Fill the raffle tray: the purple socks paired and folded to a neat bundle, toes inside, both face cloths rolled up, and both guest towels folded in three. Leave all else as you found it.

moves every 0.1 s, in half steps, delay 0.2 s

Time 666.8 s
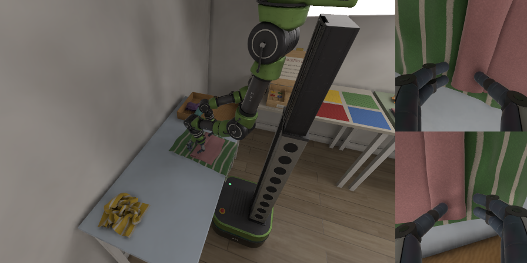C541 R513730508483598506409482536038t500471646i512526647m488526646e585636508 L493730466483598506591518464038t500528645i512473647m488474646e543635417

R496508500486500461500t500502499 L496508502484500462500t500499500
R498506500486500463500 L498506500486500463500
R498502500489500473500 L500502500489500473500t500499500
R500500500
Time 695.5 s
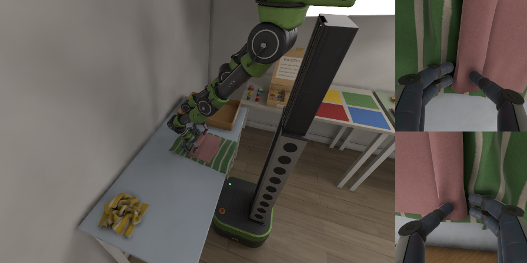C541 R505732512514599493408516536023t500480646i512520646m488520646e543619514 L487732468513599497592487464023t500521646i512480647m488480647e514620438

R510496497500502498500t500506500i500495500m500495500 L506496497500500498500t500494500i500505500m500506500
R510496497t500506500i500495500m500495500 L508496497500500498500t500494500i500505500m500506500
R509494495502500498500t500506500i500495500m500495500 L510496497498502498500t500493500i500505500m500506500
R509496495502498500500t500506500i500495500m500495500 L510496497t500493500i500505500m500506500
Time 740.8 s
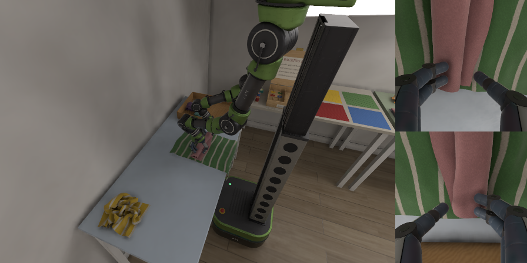C541 R519727504510599496408510537032t500475646i512525647m488524647e573634509 L501727462509600497593490463032t500525646i512476647m488475647e537633421

R492498503t500504499i500496499m500496499 L492496503497500494500t500495498i500504499m500504499
R492498503500502498500t500503500i500497500m500496500 L494496503497498494500t500497500i500504500m500503500
R492498503500502496500t500504499i500497499m500496499 L492496503497498494500t500497499i500503499m500503499
R492498503500502496500t500510496i500492497m500492497 L492498503497498492500t500491497i500507498m500507498
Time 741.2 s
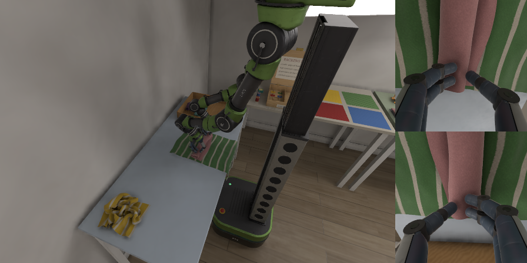C541 R517727505512599495408513538011t500486645i512514646m488513647e570633510 L499727463513599495592486464012t500515645i512486646m488485646e533632424

R492498503499504494500t500514493i500488495m500489495 L490500503497500490500t500499500i500501500m500501500
R490498503499502492500t500511495i500491497 L490500503497502490500t500496499i500504499m500503499
R491500505497498488500t500505498i500496499m500496498 L492500503497502492500t500503502i500499501m500500501
R493500505494494487500t500501500i500499500m500498500 L494500503498502496500t500499500i500501500m500501500
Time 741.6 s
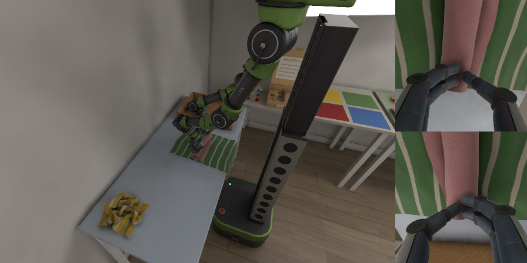C541 R515727506514599494409516539000t500496641i512505643m488505644e566631510 L498727463518598493592481465003t500510644i512490646m488489646e528629428

R494500503t500491504i500506503m500506503 L494498503t500495498i500505499m500504499
R494498503t500492504 L494498503t500502501i500499501m500500501
L496498500
hold
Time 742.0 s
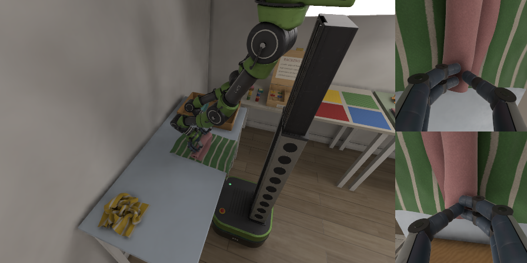C541 R514727506521597492410522536000t500492643i512508645m488507645e558628511 L496727464521598492591478464000t500507643i512493645m488491645e524627430

hold
R500510500503500510500t500497500i500502500m500503500 L500510500503500508500t500502500i500498500m500498500
R500522500506500519500t500489500i500510500m500511500 L500522500506500517500t500510500i500490500m500490500
R500520500512500531500t500486500i500514500m500514500 L500520500511500529500t500513500i500486500m500486500
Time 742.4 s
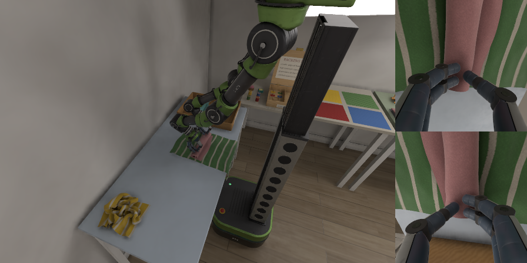C541 R513727507521597492410522536005t500489645i512511646m488510646e558628511 L496727464520598492591478464005t500512645i512490647m488490647e524627431

R502508500514500539500 L502508500514500539500t500511500i500487500m500485500
R502498500517500542500t500493500 L502498500517500542500i500493500
R504492500517500544500t500497500 L502492500517500544500m500497500
R502490500517500544500t500499500 L502490500517500544500
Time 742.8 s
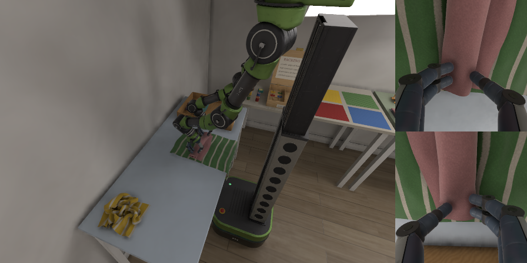C541 R512730507503600499407504537031t500475645i512523646m488523646e572633509 L495730465504600498593496463030t500524645i512477647m488476646e536633422

R500490500517500542500t500501500 L500490500517500544500m500502500
R498492500514500537500 L500492500514500537500m500501500
R498492500511500529500 L498492500511500529500
L498494500
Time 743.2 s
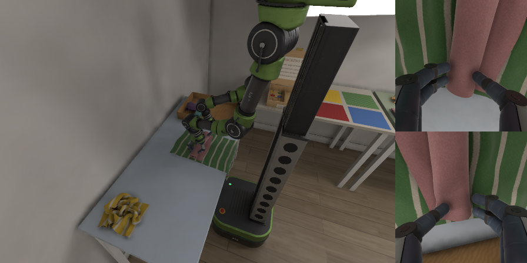C541 R512728507479597509410477536034t500474645i512525646m488525646e589636508 L494729465478597508590523464033t500526645i512476647m488475646e549636412

L498496500503500506500
R498500500497500494500t500500501 L498500500499500494500
R496502502492500485500 L496502502494500485500
R494502503492500479500 L496502502492500479500
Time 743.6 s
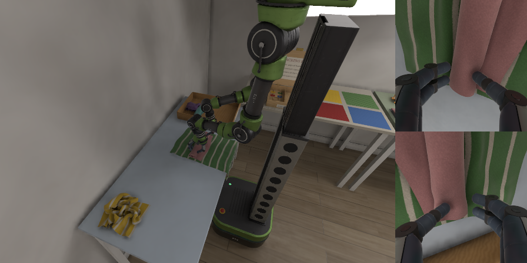C541 R511728507469594513412467535033t500474645i512525646m488525646e592636508 L494728465470595512588532465033t500526645i512476647m488475646e552636409

R496504502491500477500 L496504500491500477500
R498504500491500477500t500500499 L498504500491500477500
R500504500491500477500 L498504500491500477500
R498502500491500477500 L498502500491500477500
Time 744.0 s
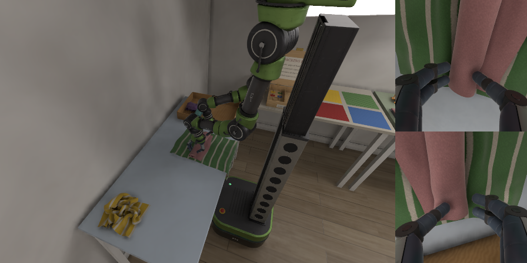C541 R511729508481598508409479536033t500474646i512525646m488525646e583636508 L493729465481598507591520464033t500526645i512476647m488475646e545635415

R498502500491500477500 L498502500491500477500
R498504500489500477500 L498504502491500477500
R498504500489500475500 L498504502489500477500
R496504502491500477500 L498504500489500477500
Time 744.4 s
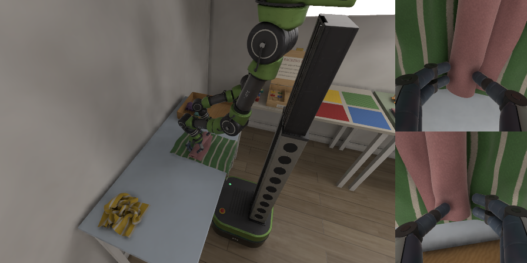C541 R511729508494600502407494537033t500474645i512525646m488525646e573634509 L493729465495600502593506463033t500526645i512476647m488475646e537633421

R498504500491500477500 L498504500489500475500
R498506500491500477500 L498504500491500475500
R498504500491500477500 L498504500491500477500
R498504500492500479500 L500504500494500483500
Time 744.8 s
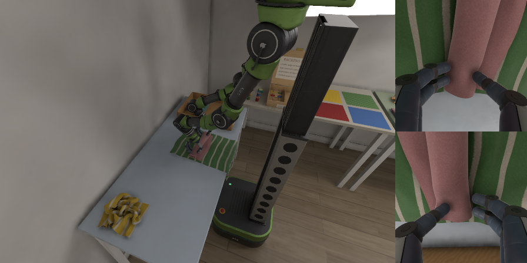C541 R510731508508600497408509537033t500474645i512525646m488525646e560629511 L492731466509600496593491463033t500526645i512476647m488475646e525628430

R502502500492500485500 L502502500496500486500
R504500500495500491500t500500501
L504496498
hold
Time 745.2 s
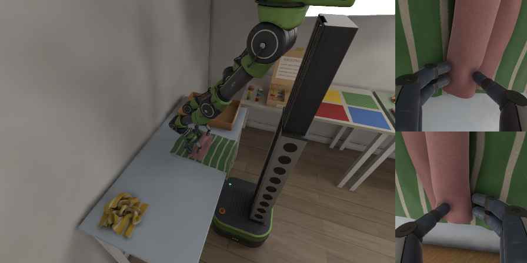C541 R510732508520598491409521536033t500474645i512525646m488525646e545621513 L492732466519598493591480464033t500526645i512476647m488475646e514620438

hold
hold
hold
hold
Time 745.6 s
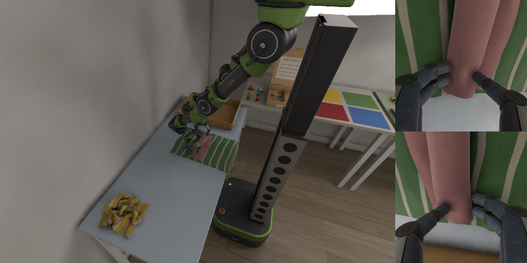C541 R510732508521597491410523536033t500475646i512525646m488525646e544620513 L492732466520598493591479464033t500526645i512476647m488475646e514620438

hold
R504496500
Rt500500499
hold
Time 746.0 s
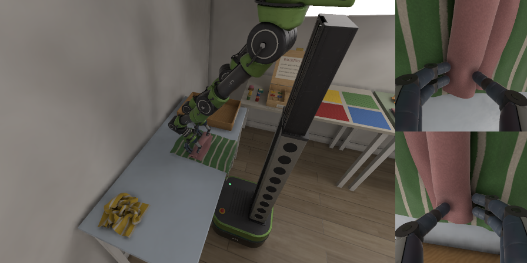C541 R510732508521597491410523536033t500474646i512525646m488525646e544620513 L492732466520598493591479464033t500526645i512476647m488475646e514619438

hold
hold
R504494498t500495500i500504500m500505500 L506496497500500498500t500504500i500495500m500496500
R508492497t500494500i500506500m500506500 L509494495t500506500i500494500m500494500
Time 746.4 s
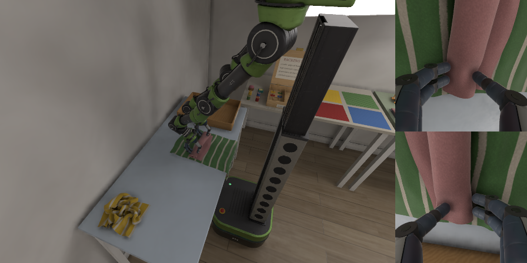C541 R510732508521597491410523536033t500475645i512525646m488525646e544620513 L492732466520598493591479464033t500526645i512476647m488475646e514619438

R517492494502498502500i500505500 L515492494
R525492491502498504500 L523490489500500502500
R529490489505500507500 L527488489501500506500
R529488489503500510500 L529488487503500510500
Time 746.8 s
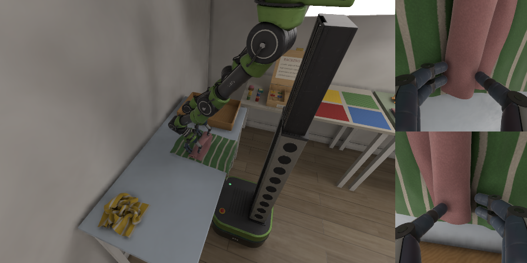C541 R511731507520598492409522536044t500469645i512530647m488530647e552625512 L493731465521598492591478464044t500531646i512470647m488470646e518623435

R527490489503500510500 L529490489503500512500
R527490491503500510500 L529490489505500511500
R525492491505500509500 L527492491505500511500
R525492491505500511500 L525492491505500509500
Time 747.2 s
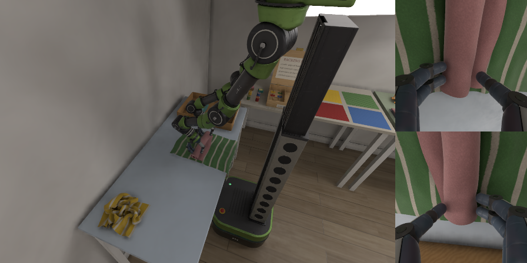C541 R516729506515599494408517536045t500469645i512530647m488531647e565631510 L498729463515599494592483464045t500532646i512470647m488469646e531630426

R525494489503500510500 L525494489503498510500
R527494489503500508500 L527494489
R529494489503500506500 L527494489503500506500
R529494489503500506500 L527494491503500506500
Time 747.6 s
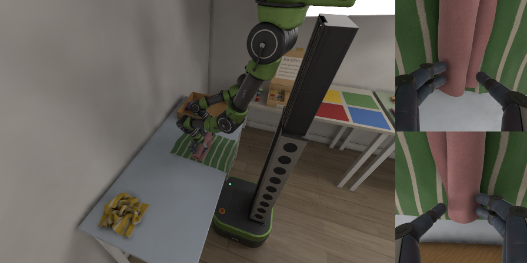C541 R520728504510599496407510536045t500469645i512531647m488531647e575634509 L502728462510599496593490464045t500532646i512470647m488469646e539634420

R527494489 L527494489
R525496491 L525494491
R523496491500500502500 L523496491500500502500
R521498494500500504500 L521498492500500504500
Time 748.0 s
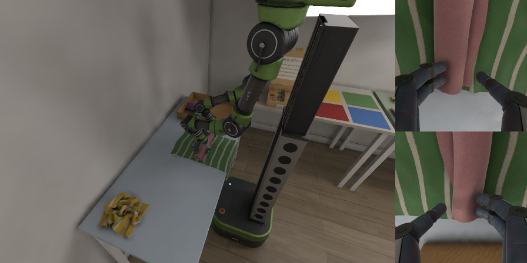C541 R524727502507600498407507536045t500469645i512531647m488531647e582635508 L506727460507600498593493464045t500532646i512470647m488469646e545635416

R515498494 L515500492
hold
L506500497m500501500
hold
